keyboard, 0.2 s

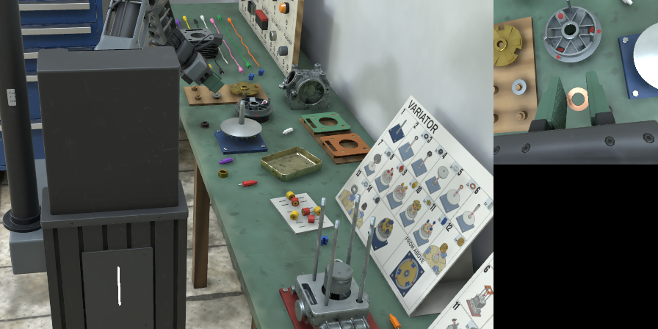R -40 833 1878, 71 69 17, 24 0 -97, 26. Base. Camera 946, 3 50 87, 100 -6 0

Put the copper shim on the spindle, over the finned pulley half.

> d15 r17 s37 x26
